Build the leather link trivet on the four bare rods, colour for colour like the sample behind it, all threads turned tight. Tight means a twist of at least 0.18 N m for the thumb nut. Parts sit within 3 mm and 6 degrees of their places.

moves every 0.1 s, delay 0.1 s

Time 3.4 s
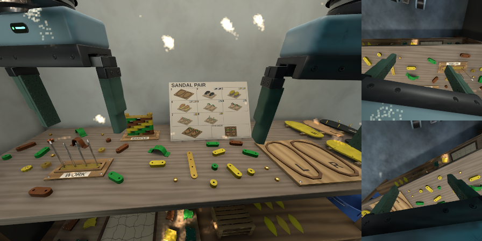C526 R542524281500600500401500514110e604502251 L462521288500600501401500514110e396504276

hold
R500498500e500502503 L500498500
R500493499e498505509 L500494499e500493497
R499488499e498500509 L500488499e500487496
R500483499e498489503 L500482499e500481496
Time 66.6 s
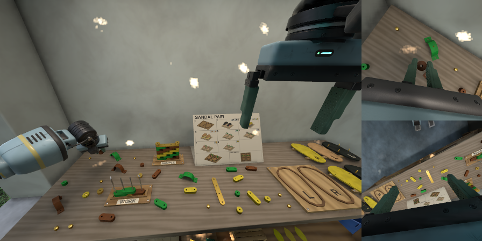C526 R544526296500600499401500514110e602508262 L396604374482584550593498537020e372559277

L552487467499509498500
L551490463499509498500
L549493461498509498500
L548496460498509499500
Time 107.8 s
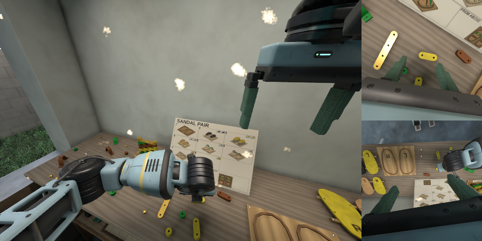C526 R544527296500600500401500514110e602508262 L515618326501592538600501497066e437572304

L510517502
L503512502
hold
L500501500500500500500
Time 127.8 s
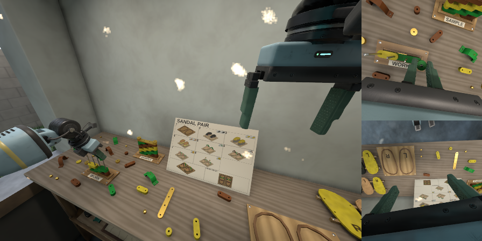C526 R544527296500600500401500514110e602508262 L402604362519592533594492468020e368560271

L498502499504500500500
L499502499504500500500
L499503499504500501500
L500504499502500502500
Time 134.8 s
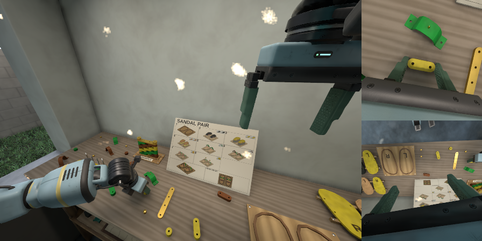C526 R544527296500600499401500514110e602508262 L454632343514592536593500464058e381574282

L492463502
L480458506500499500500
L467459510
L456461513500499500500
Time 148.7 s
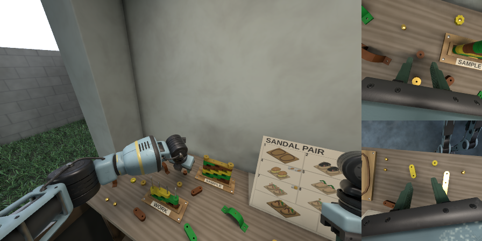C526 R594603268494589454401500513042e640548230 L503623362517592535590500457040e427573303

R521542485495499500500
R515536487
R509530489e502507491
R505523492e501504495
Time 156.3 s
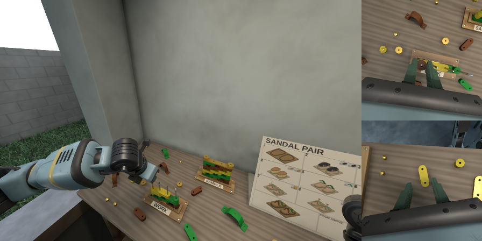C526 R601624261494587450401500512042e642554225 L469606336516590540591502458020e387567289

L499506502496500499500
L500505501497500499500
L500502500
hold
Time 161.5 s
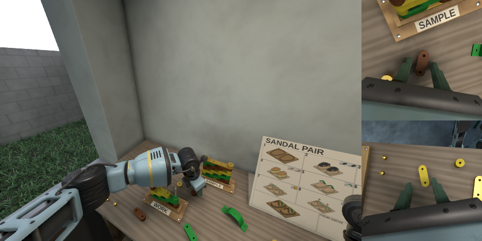C526 R601624261494587450401500512042e642554224 L518634341522597513551500414042e435578303

hold
hold
L500500500
L500500500500500500460
L500500500500500500460
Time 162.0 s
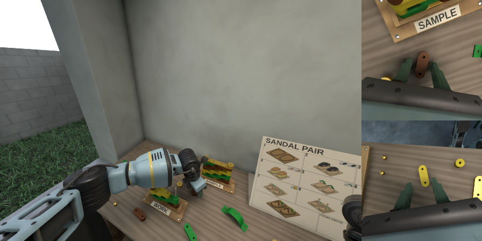C526 R601624261494587450401500512042e642554225 L518635341522597514551500414040e435578303

L500500500500500500467
hold
L500498500
L500490500
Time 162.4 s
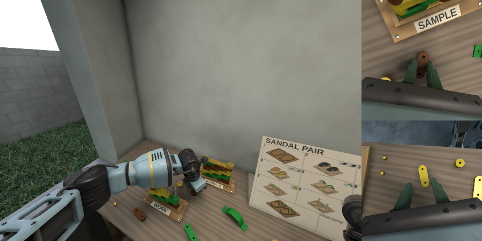C526 R601624261494587450401500512042e642554225 L518635341522597513551500414020e435578303

L499480500500501500500
L497469499499508500500
L494462498499516499500
L488462496498525498500
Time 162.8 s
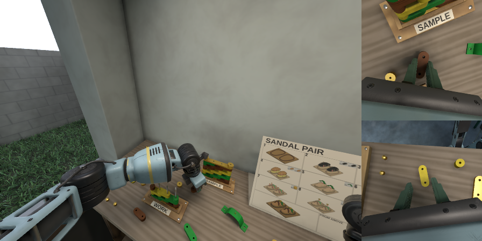C526 R601624261494587450401500512042e642554225 L517624341524597511544500410020e433572304

L481466495497533497500
L478470494497537497500
L476471493497538497500
L471470491496538498500
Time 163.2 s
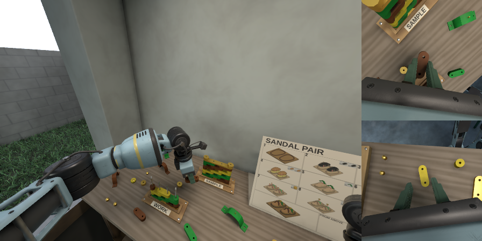C526 R601624261494587450401500512042e642554225 L510611339529596498504497400020e426568305

L466470490496534499500
L458474488498521499500
L452480486
L451490485
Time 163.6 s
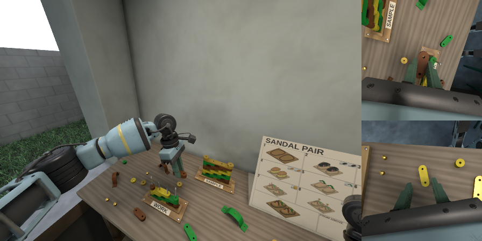C526 R601624261494587450401500512042e641554224 L493598334527595482458494409020e411562302

L456499486
L464505489499500501500
L472507492
L479507494
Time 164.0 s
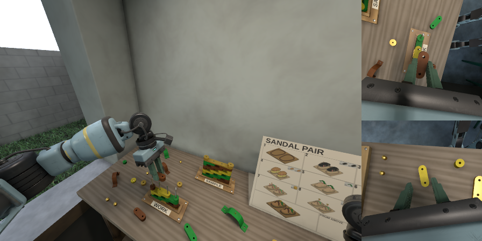C526 R601624261494587450401500512042e642554225 L475597328526595481458494410020e397564296

L485506496
L492504498
L498502499
hold
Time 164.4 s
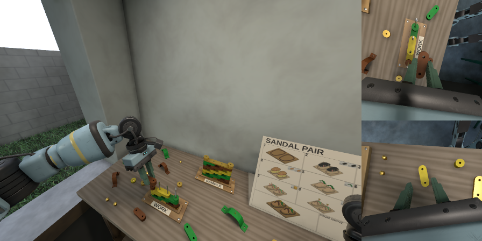C526 R601624261494587450401500512042e642554225 L470600327526595481458494410020e393564294

hold
hold
L501500502
L502500505
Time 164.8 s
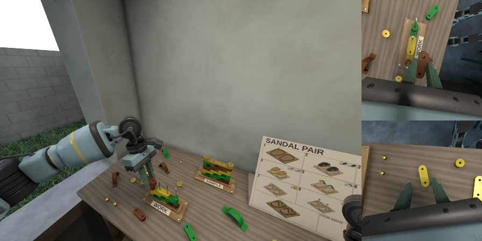C526 R601624261494587450401500512042e642554225 L470600327526595481458493410020e394564294

L503500506
L503500505
L502501505
L502501505
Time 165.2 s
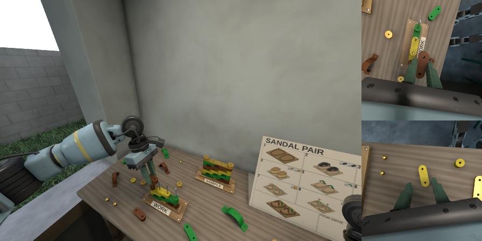C526 R601624261494587450401500512042e642554224 L471600329526595481458493410020e395564295

L502501505500499499500
L503500505
L503501506
L503501506
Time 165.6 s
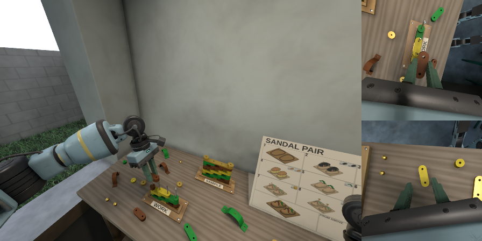C526 R601624261494587450401500512042e642554225 L472600331527594481459494409020e397565296

L502502505
L502502504
L501503503
L501503501
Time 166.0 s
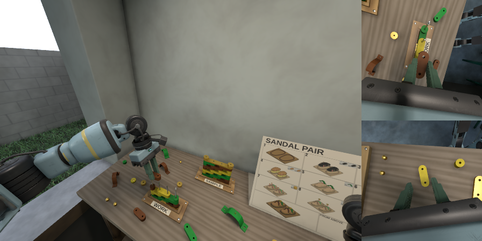C526 R601624261494587450401500512042e642554225 L473601333527594481459494409020e399565297

L500504500
L500504500
L500504500
L500503501
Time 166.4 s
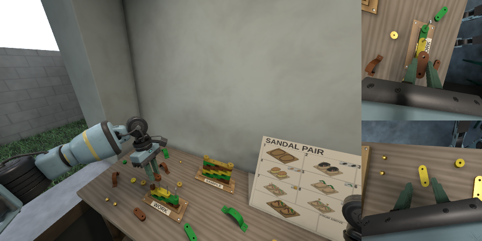C526 R601624261494587450401500512042e642554225 L473603333527594481459494409020e399566297

L500503501
L500503501
L499504502
L499504502
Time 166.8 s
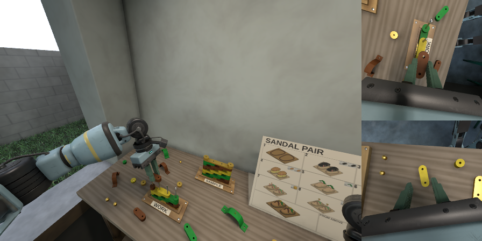C526 R601624261494587451401500512042e641554225 L473604334527594481459494409020e399566297

L499504501
L500504500501500501500
L500505500503500501500
L500506499504500501500
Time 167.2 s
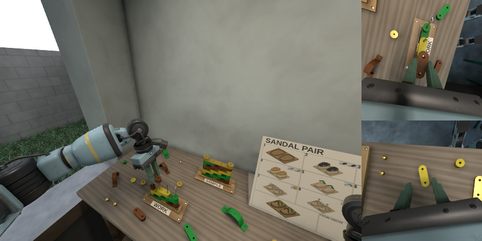C526 R601624261494587450401500512042e641554225 L473606334526595483459495409020e399567296

L499506498504500501500e495498498
L500505499504500501500
L500504499504500501500
hold
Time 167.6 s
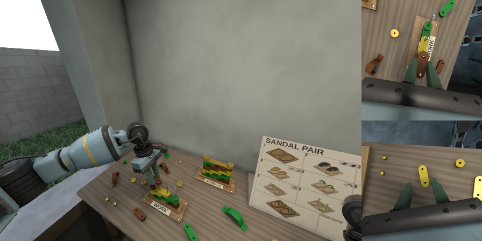C526 R601624261494587450401500512042e642554225 L473608333525596489459500409020e397567296

hold
hold
R498505497 L500507500
R496510494 L500514500
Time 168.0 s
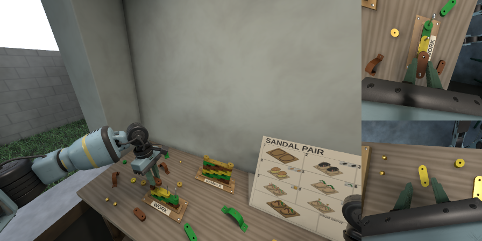C526 R601625260494587451401500512042e642554224 L473609333525596489459500409020e397567295

R495513491 L500518500
R495514491 L500516500501500500500
R497514491 L500512500
R498512492 L500508499
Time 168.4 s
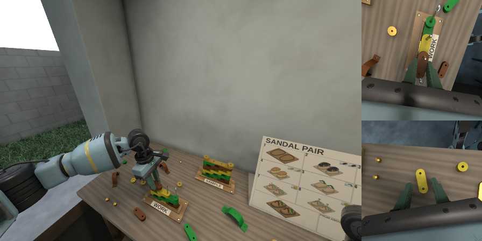C526 R599631257494587450401500512042e642556224 L473616333524596490459501409020e397570295

R499509494 L500505500
R500507496
hold
hold
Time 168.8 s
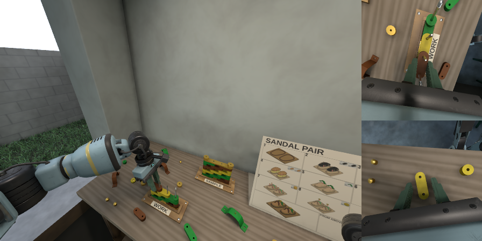C526 R599634255494587450401500512042e642557223 L473617333524596490459501409020e397571295

R499500500
hold
R500500500500500500460 L500500500500500500520
R500500500500500500460
R500500500500500500463
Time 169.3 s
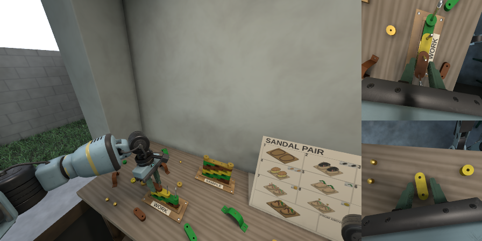C526 R599634255494587451401500512022e642557223 L473617333524596490459501409040e397571295

hold
R500498500 L500498500
R500490500 L500490500
R499480501500501500500 L500479500
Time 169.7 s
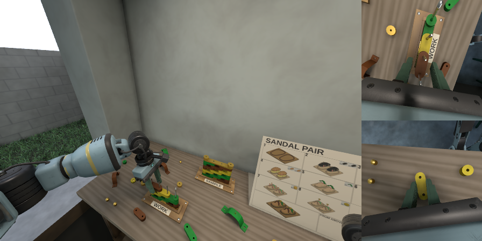C526 R599632254494587450401500512020e642557222 L473616333524596490459501409040e397570295

R492470505500504500500 L500465500
R482464511499508500500 L498457501500498500500
R467470520499514500500e494490524 L490461509500490499500
R455481527499520500500 L480473517499481498500
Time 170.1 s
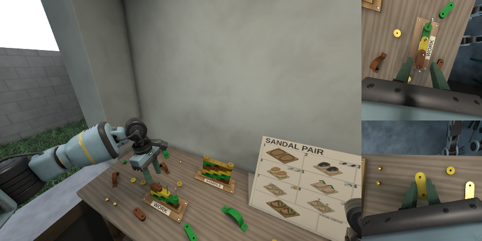C526 R591619259488587451403500524020e641553226 L471600335525596492465501406040e395563296

R448485531499525500500 L472490522499471497500
R446486532498527500500 L470505523499464496500
R447486531499529500500e487496531 L471511522500462495500
R447486531499530500500e487493528 L472511522501461495500
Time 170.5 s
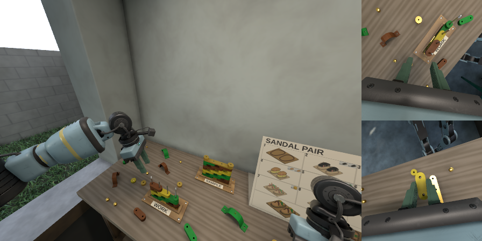C526 R568613272472586457419503559020e636552241 L459599344532594505513501401040e386563289

R448486532499531501500e487493525 L474510520502461495500
R448487532499532501500e486494524 L475510520503461496500
R448486532499533501500e485493524 L476510519503461496500
R447486532499533501500e483491525 L475510519503461497500
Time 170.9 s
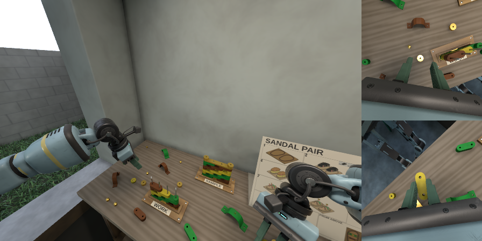C526 R545607285455585473454504589020e629549252 L448603353530592527566500425040e379565283

R447486532499532501500e480489526 L475509519504461497500
R448485532500531501500e476485527 L475508520505461498500
R447486532500530502500e471484529 L475511520505461498500
R448486532500529502500e466479529 L474511520505462499500
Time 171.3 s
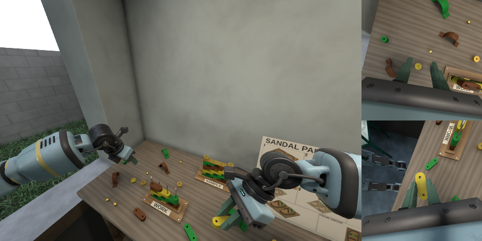C526 R525601297447584491493506600020e621544261 L438607360515589543594500466040e377566281

R448486532500527502500 L472510522505461500500
R449488531500524501500 L472512523505462500500
R453493529500520501500 L472516523505465501500
R458496526501515501500e457485520 L474518523505471501500
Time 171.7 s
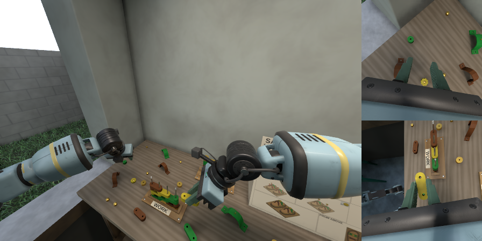C526 R503596309446584511531508595020e604536274 L426612369489586550597500522040e380569283

R465501522501509501500 L478520520503482501500
R472504518 L483521516
R480506513 L490518511
R487506509 L495514507e503501502
